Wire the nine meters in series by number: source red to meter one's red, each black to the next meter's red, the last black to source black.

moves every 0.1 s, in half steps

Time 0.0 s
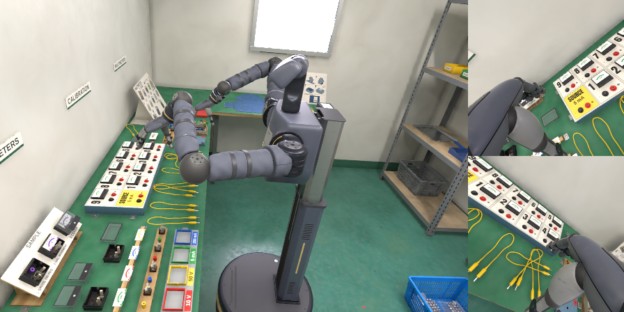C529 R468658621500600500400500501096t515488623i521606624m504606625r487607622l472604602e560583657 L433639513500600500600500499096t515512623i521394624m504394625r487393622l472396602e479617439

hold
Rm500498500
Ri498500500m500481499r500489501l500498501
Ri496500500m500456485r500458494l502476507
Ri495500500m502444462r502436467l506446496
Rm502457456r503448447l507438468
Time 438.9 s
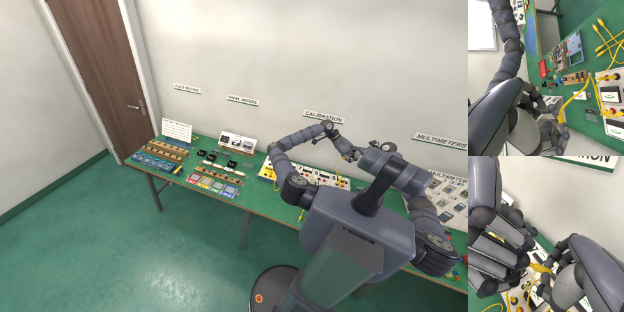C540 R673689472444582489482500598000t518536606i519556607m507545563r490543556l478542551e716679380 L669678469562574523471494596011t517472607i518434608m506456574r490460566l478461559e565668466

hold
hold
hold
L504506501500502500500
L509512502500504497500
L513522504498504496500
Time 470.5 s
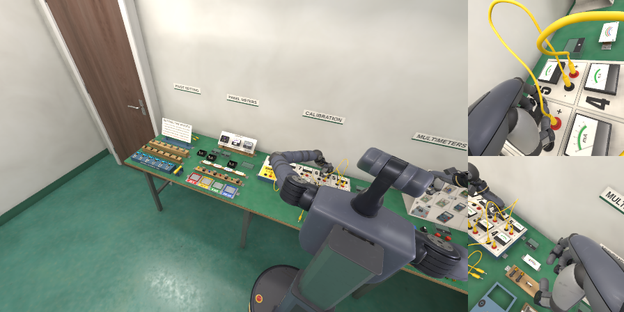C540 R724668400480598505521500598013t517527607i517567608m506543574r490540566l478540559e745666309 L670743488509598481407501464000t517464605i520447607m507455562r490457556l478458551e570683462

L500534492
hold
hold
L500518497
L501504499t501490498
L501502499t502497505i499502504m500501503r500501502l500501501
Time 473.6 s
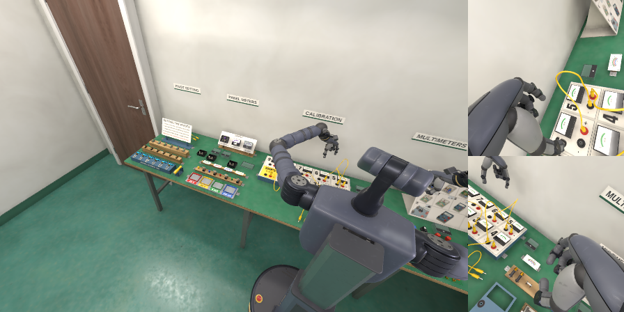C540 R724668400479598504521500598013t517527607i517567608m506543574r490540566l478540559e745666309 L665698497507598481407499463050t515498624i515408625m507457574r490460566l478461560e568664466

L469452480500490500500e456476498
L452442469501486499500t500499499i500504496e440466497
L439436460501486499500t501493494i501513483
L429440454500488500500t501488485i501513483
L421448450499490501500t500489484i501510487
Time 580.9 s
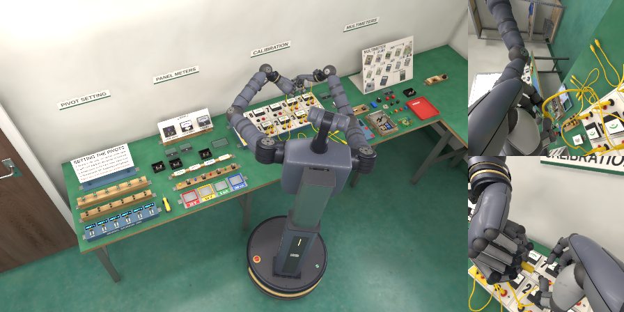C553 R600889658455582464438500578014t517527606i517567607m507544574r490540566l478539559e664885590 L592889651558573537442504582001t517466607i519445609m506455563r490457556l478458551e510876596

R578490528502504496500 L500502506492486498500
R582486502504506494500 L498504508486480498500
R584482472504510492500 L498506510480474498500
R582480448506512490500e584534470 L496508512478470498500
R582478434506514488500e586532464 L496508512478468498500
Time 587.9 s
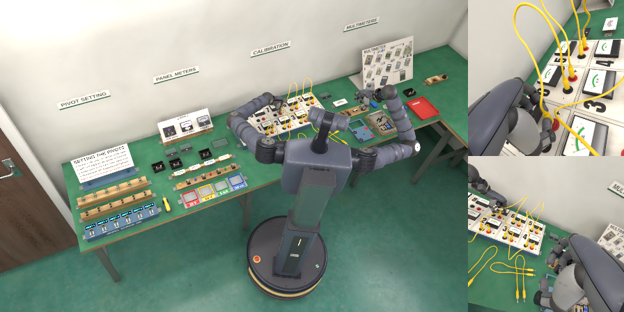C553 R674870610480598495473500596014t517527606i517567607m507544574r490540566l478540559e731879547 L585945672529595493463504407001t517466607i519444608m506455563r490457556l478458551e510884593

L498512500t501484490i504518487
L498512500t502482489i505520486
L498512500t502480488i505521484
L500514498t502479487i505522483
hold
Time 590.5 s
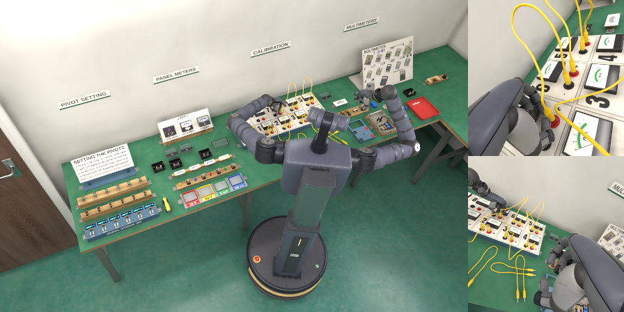C553 R674870610480598495473500596014t517527606i517567607m507544574r490540566l478540559e731879547 L584949672529595494464505407000t516465606i519445608m506455563r490457556l478458551e511887593

L506502496t503487493i503514491
L508502496t501496497i501505497
Lt500501500i500499500
Lt500503500i500498500
Lt500504500i499497500
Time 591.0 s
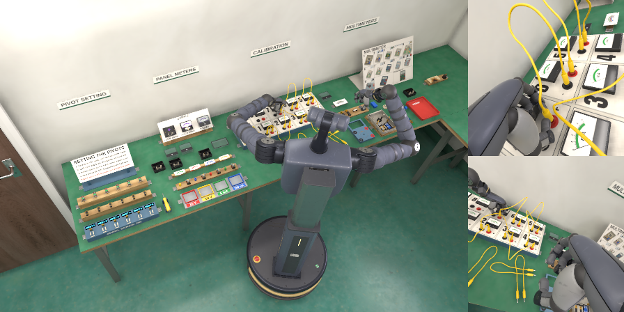C553 R674870610480598495473500596014t517527606i517567607m507544574r490540566l478540559e731879547 L585949672529595493463504407003t515467606i519444608m506455563r490457556l478458551e511887593

Lt500505502i499496500
Lt501504500i499493499m500501505r500502504l501502502
R498500500 L496500500t502501500i500495500m500500506r500501504l500501503
L496498500t502498499i500497500m500500506r500502507l501502506
R498500500 L498486500500500504500m500500506r500500504
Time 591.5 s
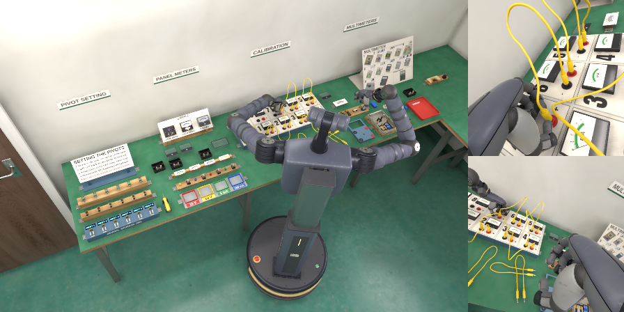C553 R674870610480598495473500596014t517527606i517567607m507544574r490540566l478540559e730879547 L584949672529596493463504407009t517470606i518437608m506455569r490459561l478460555e511887593

L500474500498500508500m500501505l500501502
L502468500498500508500m500501504r500500502l500500502
R502500500 L504472500498500508500r500500502
L502482500498500506500
Lr500500502l501500502
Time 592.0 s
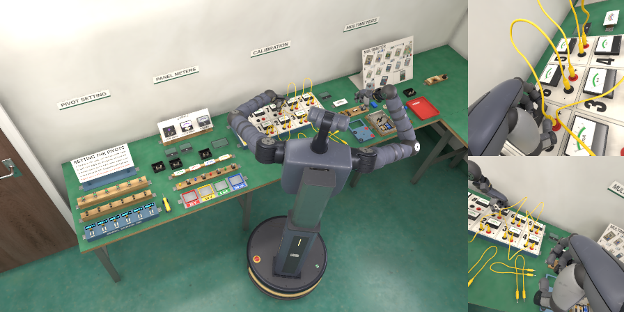C553 R674870610480598495473500596014t517527606i517567607m507544574r490540566l478540559e730879548 L585942672522597491463500407007t517469606i518437608m506457574r490459564l478461558e511883595

hold
Lt500496500i500504500r500501502
Lt500495500i500505500r500501501
R500500498 Li500505500
Li501505500
Li501505500
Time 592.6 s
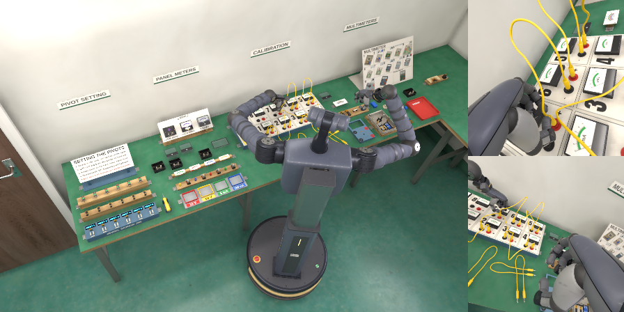C553 R674870610480598495473500596014t517527606i517567607m507544574r490540566l478540559e731879547 L585942672522597491463500407000t517464606i518442608m506457574r490460566l479461560e511882595

Lt500499500i501505500
Lt500498500i500505499
Lt500497500i500505499
Li500500499
Lt501498499i501504498r500500499l500500499
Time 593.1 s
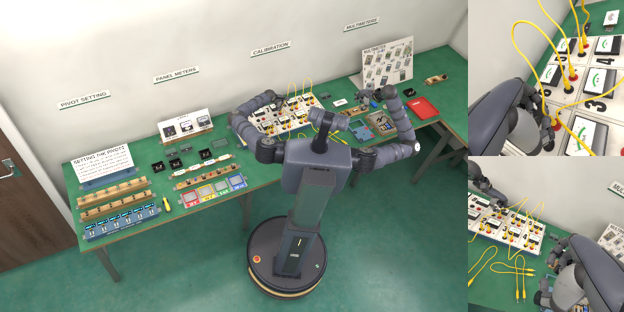C553 R674870610480598495473500596014t517527606i517567607m507544574r490540566l478540559e731879547 L585942672522597491463500407000t517463607i519447609m507457574r490460566l479461560e511882595

Lt500496498i501506497m500500498r500500497l500500498
L500500500i501506497m500500497l500500497
Lm500500497r500500497
Li501506496m500500497r500500497l501500498
Lt501495497i502507496m500500497r500500497l501499498
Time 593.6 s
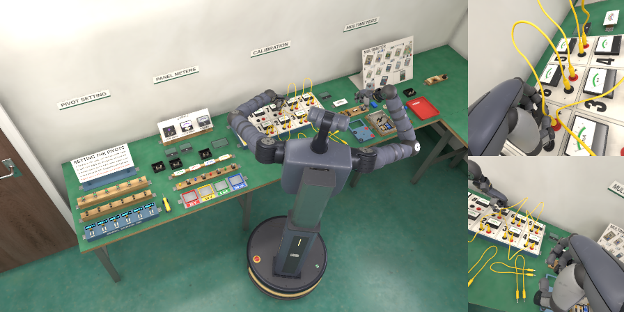C553 R674870610480598495473500596014t517527606i517567607m507544574r490540566l478540559e731879547 L585942672522597491463500407000t517463607i519447609m507456571r490460563l479461557e511882595

L500502500t501494497m500500497r500500497l501499498
L500506500t501493496i502508495m500500497l500500498
L502512498i500508495m500500497r500499497l500500498
L502518498t500492496i499509495m500500497l500500498
L502524498m500500497r500499498l500499498
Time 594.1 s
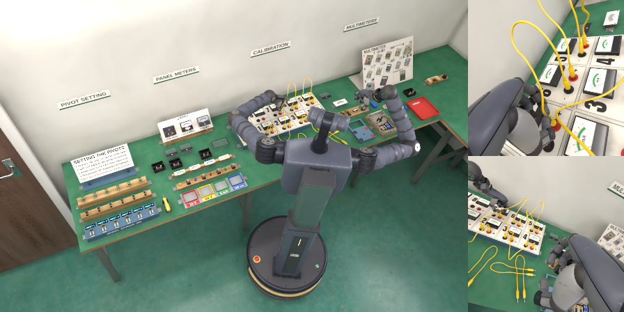C553 R674870610480598495473500596014t517527606i517567607m507544574r490540566l478540559e731879547 L585943672523597492463501407000t518463606i520447608m507456566r490459559l478460553e511883595

L502528498m500499498r500499498l500499498
L502530498
L502532496
L502536496m500499499r500499499l500499499
L502542496
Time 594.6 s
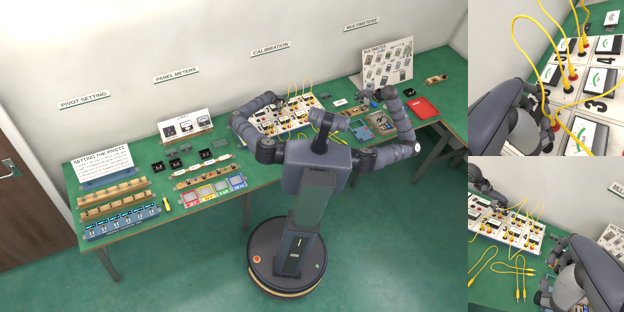C553 R674870609480598495473500596014t517527606i517567607m507544574r490540566l478540559e730879547 L585944672523597493463502407000t516464605i522448607m507455563r490458556l478458551e512884595

L502546494
L502546494
hold
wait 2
L502552494
L500558492
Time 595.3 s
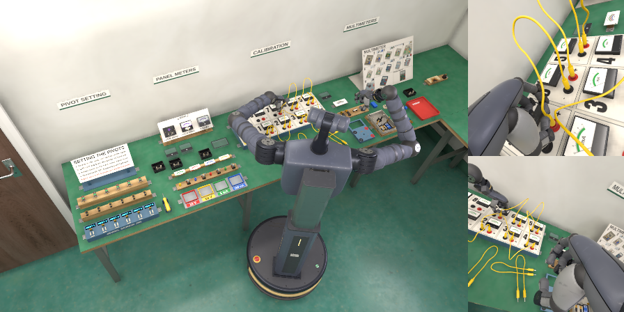C553 R674870609480598495473499596014t517527606i517567607m507544574r490540566l478540559e731879547 L585944672524597493464503407000t516464604i522447607m507455563r490458556l478458551e512884595

L500558492
hold
hold
hold
hold
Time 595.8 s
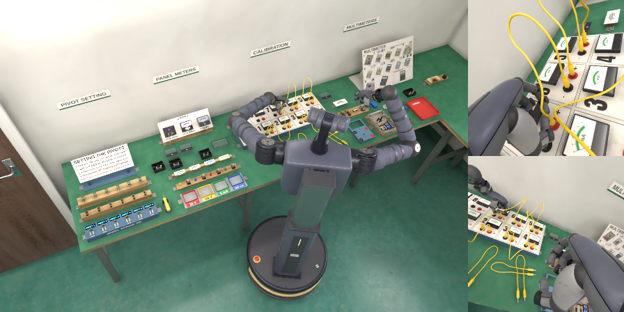C553 R674870609480598495473499596014t517527606i517567607m507544574r490540566l478540559e731879547 L585945672524597493464503407000t516464604i522447606m507455563r490458556l478458551e512885594

hold
L502526498
L502506500i498509498r499499500e500488504
L502502502t502495499i498505498m500501502r500500502l500501501e500490504
L500502500t502502501i498495499m500502507r500502506l501502505
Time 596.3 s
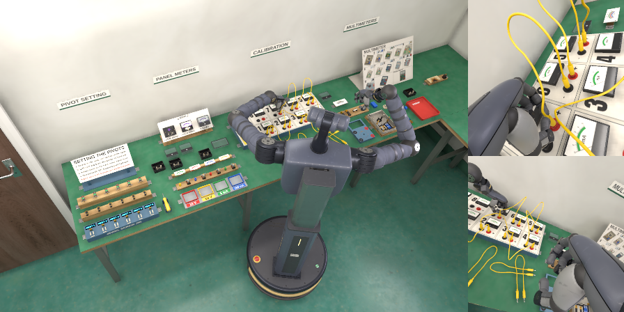C553 R675870610480598495473500596014t517527606i517567607m507544574r490540566l478540559e730879548 L585945672522597491463500407000t516465606i519448608m507455563r490457556l478458551e512883595

Lt502506502i499487500m500501510r500502505l501503506
R498500500 L500498500t501508502i498486500r500502507l501502507
L494494504m499500505
L484486506t500503499i499497500r500500504l500500502
R500500500 L474470510r500500502l500500501
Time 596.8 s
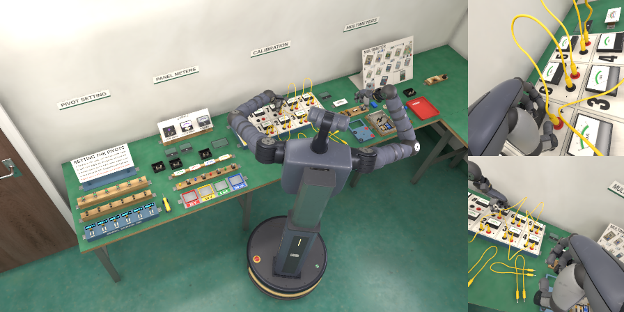C553 R674870610480598495473500596014t517527606i517567607m507544574r490540566l478540559e730879548 L583943673522597491463500407012t517472607i517434608m506457574r490460565l478461559e511883595

L468452512t500500499
L470432512
L478416508
L482404504e482452502
L484402498500502500500
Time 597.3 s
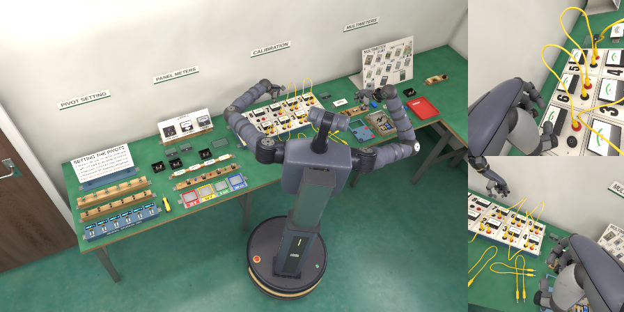C553 R674870610480598495473500596014t517527606i517567607m507544574r490540566l478540559e730879548 L576922675522597491463500407012t517472606i517434608m506457574r490460566l478461559e506874594

L484402488
R500500498 L484404478500504502500
L482404472500506502500
L484406466500506500500
L482414456500506500500e470462482
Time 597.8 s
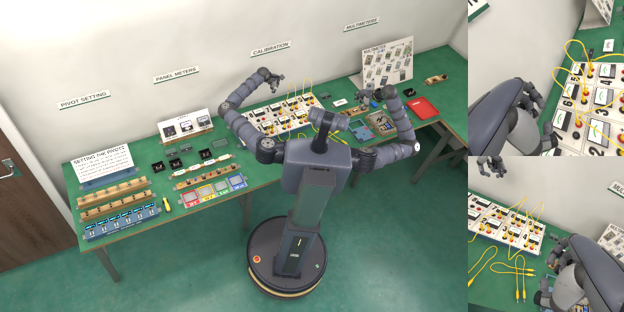C553 R674870610480598495473500596014t517527606i517567607m507544574r490540566l478540559e730879548 L572897668521597491460501409012t517472606i517434608m506457574r490460566l478461559e499864591

L478424448500506502500e464466474
L472438436e456474466
L468450424500504500500e450482456
L462458416500504500500e446486448
L462460414498504502500e448488444
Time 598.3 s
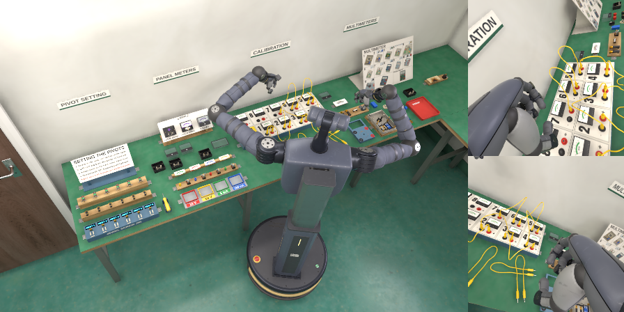C553 R674870610480598495473500596014t517527606i517567607m507544574r490540566l478540559e731879547 L563882649520598491456501410012t517472606i517434608m506457574r490460566l478461559e487857581

R500500500 L462460414498504502500e452490444
L464462414498504500500e456492442
L464464418500504500500e460488440
L466466424500504500500
L474474442498504502500
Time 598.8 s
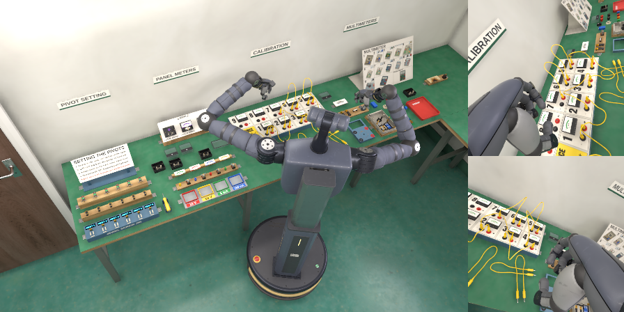C553 R674870610480598495473500596014t517527606i517567607m507544574r490540566l478540559e730879547 L554872627519598491453501411012t517472606i517434608m506457574r490460566l478461559e475855565

L484482462
L494492482498502500500
hold
hold
hold
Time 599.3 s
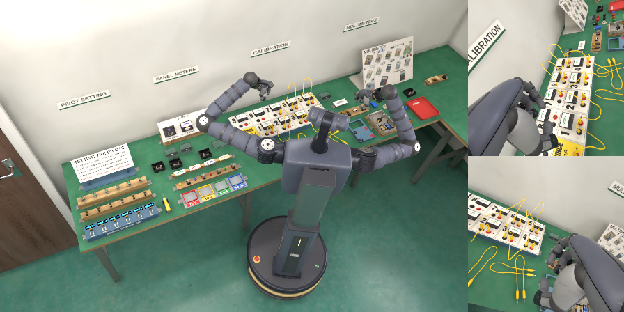C553 R674870610480598495473500596014t517527606i517567607m507544574r490540566l478540559e730879547 L553870624518598490452500412012t517472606i517434608m506457574r490460566l478461559e473854562

R500512510500504498500
R500526524500508496500
R500548544500514492500
R500564560502520488500
R500574570502522486500
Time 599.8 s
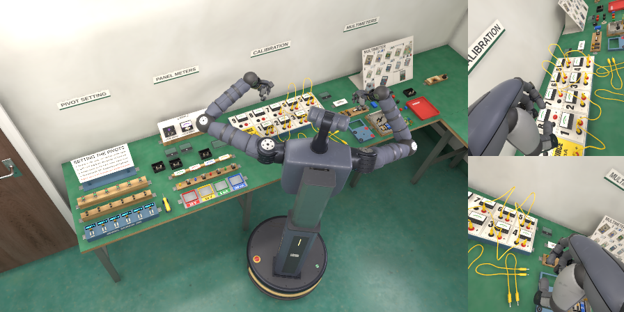C553 R675881621486599497485501599014t517527606i517567607m507544574r490540566l478540559e728882550 L553871624518598490452500412012t517472606i517434608m506457574r490460566l478461559e473854562

R500578574502524486500
R500584570502522486500
R500590562502520488500
R500596546502516492500
R500602530502512494500
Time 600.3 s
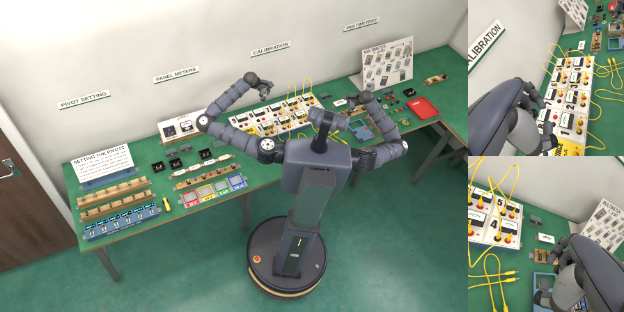C553 R675902636495600499501501600014t517527606i517567607m507544574r490540566l478540559e722890555 L552871624518598490452500412012t517472606i517434608m506457574r490460566l478461559e473854562

R500606520502508496500
R502610516502506496500
R500612514502504496500
R500610514502504496500
R500604512500504498500
